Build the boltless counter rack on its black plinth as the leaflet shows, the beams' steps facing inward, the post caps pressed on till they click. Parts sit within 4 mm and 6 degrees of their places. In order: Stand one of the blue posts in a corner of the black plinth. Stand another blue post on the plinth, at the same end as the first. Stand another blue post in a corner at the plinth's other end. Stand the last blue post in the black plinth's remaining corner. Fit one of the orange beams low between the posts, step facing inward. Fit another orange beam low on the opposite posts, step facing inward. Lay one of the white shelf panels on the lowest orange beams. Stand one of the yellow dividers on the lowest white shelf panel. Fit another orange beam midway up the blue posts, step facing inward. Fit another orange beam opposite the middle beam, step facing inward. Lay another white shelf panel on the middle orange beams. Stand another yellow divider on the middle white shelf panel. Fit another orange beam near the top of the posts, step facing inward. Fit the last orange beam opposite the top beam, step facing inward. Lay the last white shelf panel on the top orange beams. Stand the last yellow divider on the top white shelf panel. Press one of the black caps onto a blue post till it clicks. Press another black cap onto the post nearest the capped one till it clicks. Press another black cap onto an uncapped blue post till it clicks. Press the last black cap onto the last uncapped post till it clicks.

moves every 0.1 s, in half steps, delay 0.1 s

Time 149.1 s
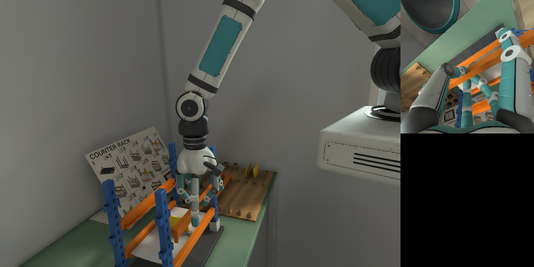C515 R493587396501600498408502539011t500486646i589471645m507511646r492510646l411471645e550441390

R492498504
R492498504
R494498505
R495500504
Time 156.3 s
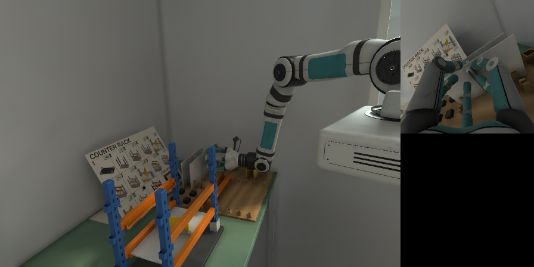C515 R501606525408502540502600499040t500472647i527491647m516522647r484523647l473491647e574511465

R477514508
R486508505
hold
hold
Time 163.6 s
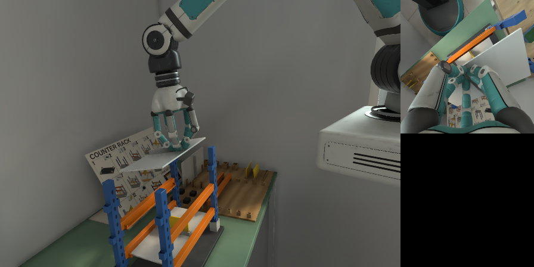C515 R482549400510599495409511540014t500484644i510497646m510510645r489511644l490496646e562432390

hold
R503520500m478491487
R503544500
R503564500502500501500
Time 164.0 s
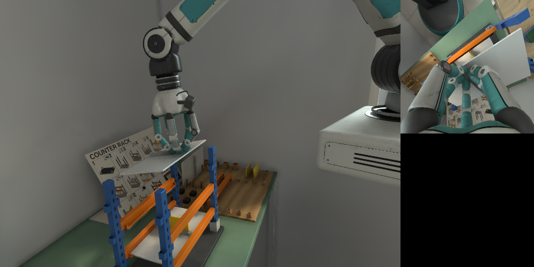C515 R483554400510599495409511540014t500484644i510497646m510510645r489511644l489496646e559434390

R503576500502500504500
R504582501502500504500
R506580499
R503566500502500504500
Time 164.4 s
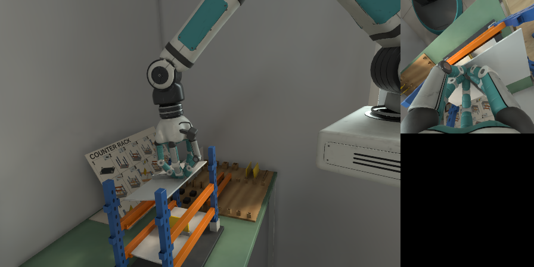C515 R482570400509600497409510540014t500484644i510497646m510510645r489511644l489496646e553438391

R503548500
R504524501
Rt500515491i471497479m478492486r521497490
hold
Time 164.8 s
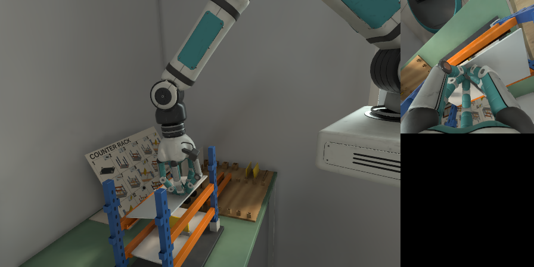C515 R482580400508600497409508540014t500484644i510497646m510510645r489511644l489496646e548443392

R503496500
R503498500
R503506500
R503516500500498500500
R500518500
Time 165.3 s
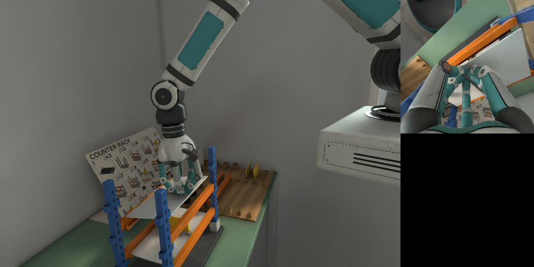C515 R483581400508600497409508540014t500484644i510497646m510510645r489511644l489496646e546444392

R499516502
R498514503
R499512502
R502506501
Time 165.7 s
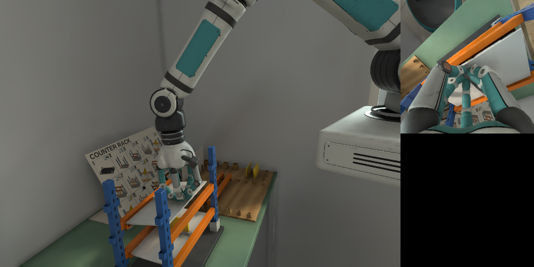C515 R482585400508600497408509539014t500484644i510497646m510510645r489511644l489496646e544447392

Rm477492486
hold
hold
Rt500493499i481497489m485495493r513498495l519498489
Rt500488503
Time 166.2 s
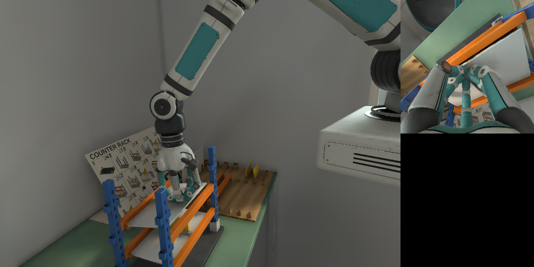C515 R481586400508600497408509539014t500484644i510497646m510510645r489511644l489496646e544447392

Rt500483506
Rt500483505i481500488m485497493r514500495l520500488
Rt500482504
Rt500482502i488501493m491499496r509500497l512500493
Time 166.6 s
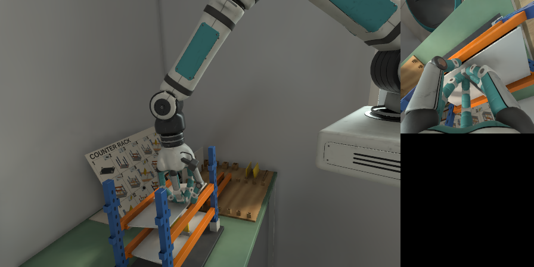C515 R481586400508600497408508539026t500465649i510495646m510508645r489510644l489495646e544447392

Rt500482501
Rt500482500
Rt500482499l513500493
hold
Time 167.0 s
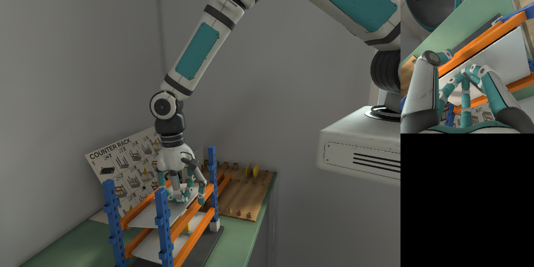C515 R481586400508600497408508539041t500443651i510495646m510509645r489510644l489495646e544447392

hold
hold
R502498501
R499496502500502500500
R499498502502502501500
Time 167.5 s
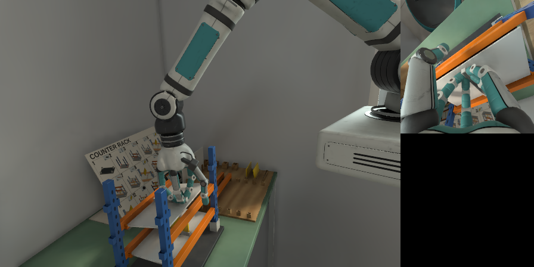C515 R481586400508600497409508540048t500433650i510495646m511509645r489510644l489495646e544447392

R503504500502500507500
R507508498504500511500
R507506498506500512500
R507506498506500512500
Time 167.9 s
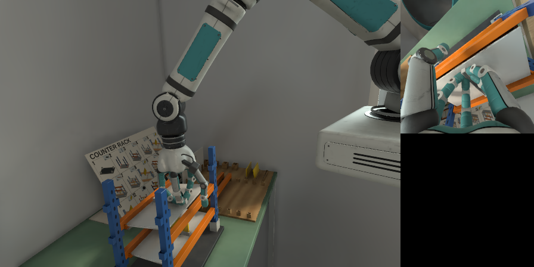C515 R481588400503600500409503540048t500433650i510495647m510509645r489509644l489495646e545446392

R508508499504500511500
R508510499504500511500
R507508498504500511500
R507504498504500508500
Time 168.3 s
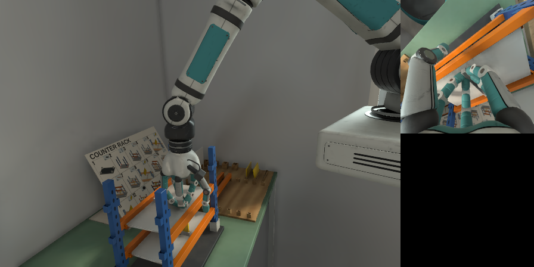C515 R482590400495600503409495540048t500433650i510495647m510509645r489509643l489495647e545445391

hold
hold
Rt500492499i496500497m498501499r502502499l505499497
Rt500485497i505499500m503504500r497504500l495498500
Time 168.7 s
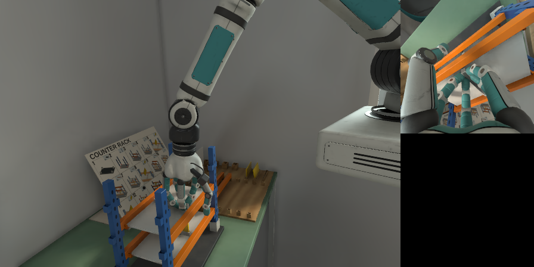C515 R482591400492600505409491540048t500433650i510495647m511509645r489510643l489495647e546445390

Rt500486497i505498500
Rt500489498i505498500m502504500r497504500l495498500
R503498500t500493499i505498500m502504500r497504500l495499500
Rt500495499i505499500m502505500r498505500l495499500
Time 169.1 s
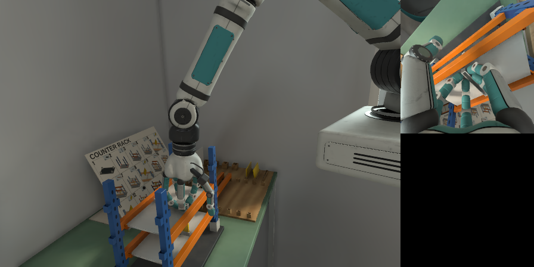C515 R482590400492600505409491540063t500418647i515494646m513512644r486513643l484493646e546445390

Rt500494499i505499501m501505500r498507502
Rt500494499m502507502r497509503l497500501
Rt500495499m503508502
Rt500494498i503500500m504507502l499501500
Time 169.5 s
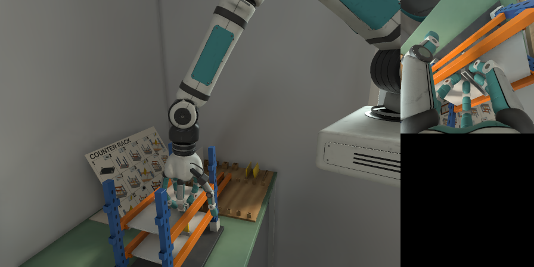C515 R482590400492600505409491540077t500410646i519493647m515518645r484520645l480492646e546445390

Rt500493497i504501500
Rt500494497i505501500
R503496500t500508502i500500501m499499500r501500501
R503484500t500520503i499499500m497496500r502498501
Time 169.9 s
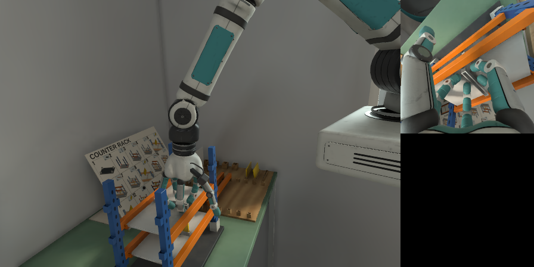C515 R482590400492600505409491540089t500403643i523494646m518524647r482524646l479493646e546445390

R509468502t500522503r503497500
R535454507499508502500t500518501m497496500r503496500
R565448514497518500500t500513500m497496500r503496500
R591452519497524500500t500512500
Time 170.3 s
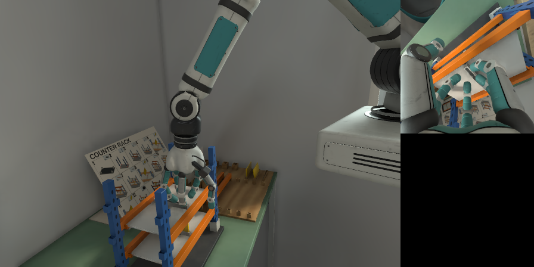C515 R487583401492600505411491544067t500427647i522493647m515520647r485521647l479493646e555437390

R606462522497528500500t500511500
R612470527497530498500t500511500
R612476534497532498500t500511500r501499500
R607486548497534498500t500511500
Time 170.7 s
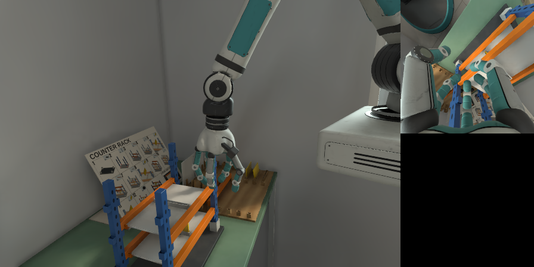C515 R507576405492600504421492560055t500440647i522493646m513518647r486519647l479493646e567429392

R600494563497536498500t500511500
R585502579497538498500t500511500
R572510590497538498500t500512500
R561520599498536499500t500512500
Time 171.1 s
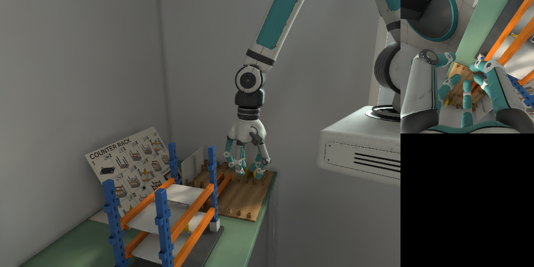C515 R529574418494600503440494580045t500453647i522493646m513518647r487518647l479493646e579424396

R550526606498534499500t500511500
R540530610498534499500t500511500
R533532613500532497500t500511500
R527534613500530497500t500504499i498501499m499499499r501499499l501500499
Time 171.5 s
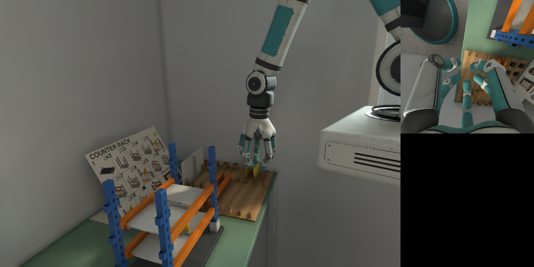C515 R540580441495600501464497593036t500467647i522493646m513518647r487518647l479493646e579427409

R523536612500530497500t500505497i492503496m495493496r505493496l508502496
R520536613500530497500t500502500i500501500m500501500r499500500l499500500
R520536613500530500500t500503501i502499501m501502501r499502501
R521536611500530500500
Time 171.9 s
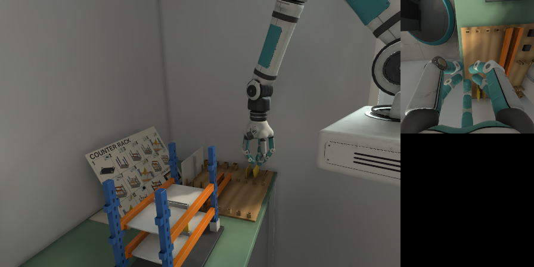C515 R546589469497600500489499599026t500475646i518494645m511515645r489515645l482494645e577439430

R522536610500530497500t500503498i496501498m498497498r503497498l504501498
R521536608501530498500t500510495i486505493m491488493r509488493l514504493
R521536608501530498500t500501501i501500501m501501501r499501501l499500501
R522536604501528498500t500498502
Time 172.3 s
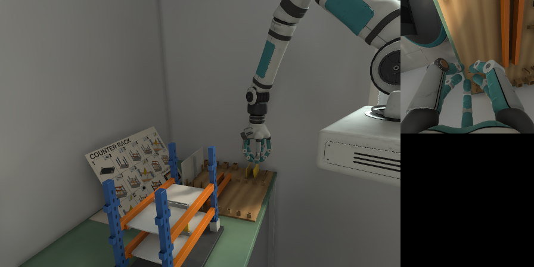C515 R550596490498600500510500600021t500479645i516495644m510514644r490514644l484495644e577448441

R520536600501528498500
R517538593501526498500r497503501
R516540585500524500500r499501500
R513538562500518500500
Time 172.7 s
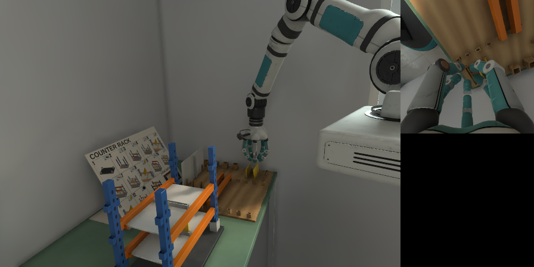C515 R554605513500600500531501595028t500477646i521493647m513518647r487518647l479494646e579463454

R508534539501510498500
R504518515503504500500
R500504503
hold
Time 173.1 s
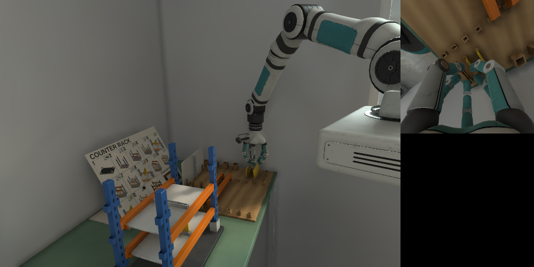C515 R556612523500600499540501592029t500477647i521493647m513518647r487518647l479494646e580473460

R501498496500500500500
R500502497
R497518500498500493500
R494536501495500484500
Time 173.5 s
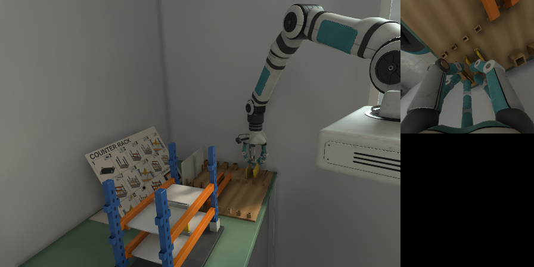C515 R556612523500600499540501592029t500477647i521493647m513518647r487518647l479494646e580473460

R492548501493500482500
R490544500495500484500
R497526498497500490500
R500506497500500497500
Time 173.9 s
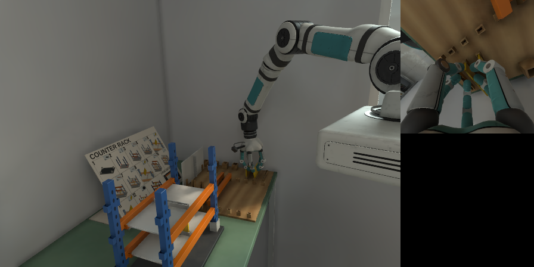C515 R554622523512599495540500592029t500477647i521493647m513518647r487518647l479494646e575485462

Ri504500501
Ri505501501
hold
Rt500502500i503502502m499498500r501499500l502500500
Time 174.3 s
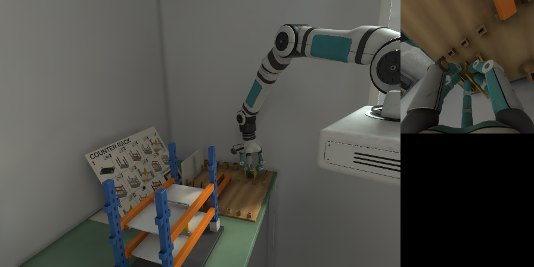C515 R554623523513599494540500592029t500477647i518492645m513518647r487518647l479494646e574486462

Rt500505500i499503502m497496500r503496500l505501500
hold
Rt500505500i497503501m496495500r503496500l505502500
Rt500505500i496503500m496495500r503496500l505502500
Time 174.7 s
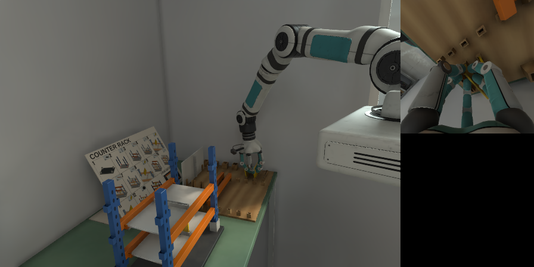C515 R554623523513599494540500592021t500482647i516493647m511515647r489515647l483494647e574487462

Rt500505500i496503500m496495500r503496500l505502500
Rt500505500i495503500m496495499r503496500l505502500
Rt500500499i495502500m499499499r501499500l505502500
Rt500499499i495502500r500500499l506502500
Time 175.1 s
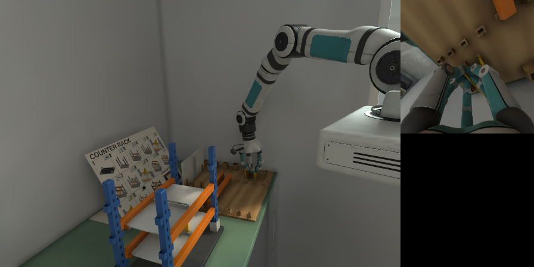C515 R554623523513599495540500592013t500485648i511496647m508511648r491512648l488496647e574487462

Ri493502501l506502500
Ri493502501l507502501
Rt500505498i493502495m495494496r505494496l506502495
Rt500509496i488504489m492489493r509489493l512504490
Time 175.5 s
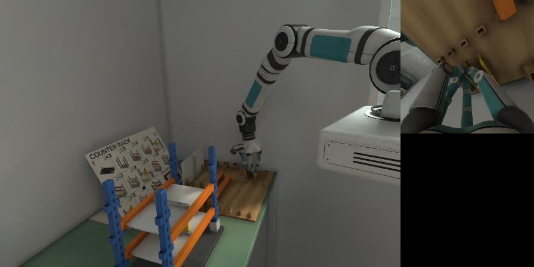C515 R554623523513599495540500592015t500484647i508497650m509511647r490512647l491497650e574487462

Rt500512494i484505485m489486490r511486490l516505486
Rt500510495i485505488r510488492l515504489
Ri486505490
Ri487505491l513504491
hold
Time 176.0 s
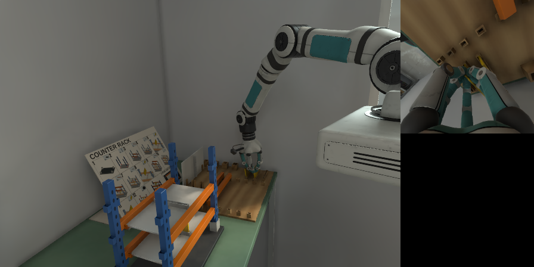C515 R554623523513599495540500592009t500487646i507497647m508509646r492509646l492497646e574487462

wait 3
R500498497
Rt500509495i488504492l513504492
hold
hold
R500488500
R497476500
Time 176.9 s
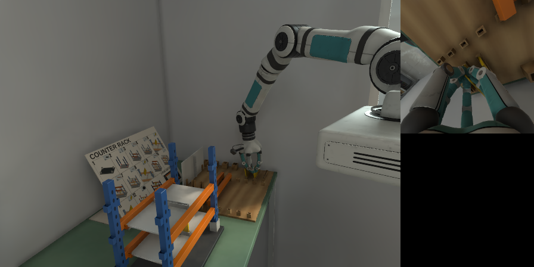C515 R554623523513599495540500592009t500487646i507497647m508509646r492509646l492497647e574487462

R496464499t500510494i489504493r510489491l512503492
R494456495500498500500
R483436472499490502500
R471420446499482504500
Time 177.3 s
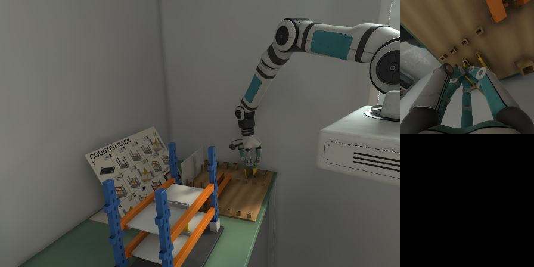C515 R553616523513599495539500592008t500487646i508497647m508509646r492509645l492497647e574481461

R461416425500476507500
R457420415498470506500m489488490l511503493
R453422412498468506500
R452424411500468507500
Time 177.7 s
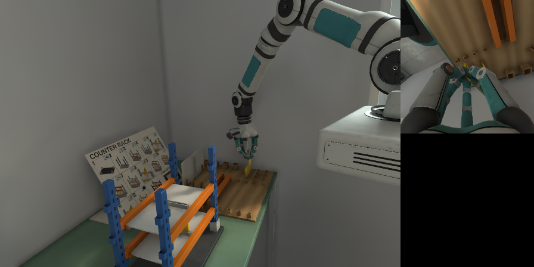C515 R545598508510599497522501597008t500487645i508497647m508509646r492509645l492497646e572461450

R453426409500470507500
R453428409498468506500t500511494i490504494r510488491
R452428411498468506500
R452428411500468507500
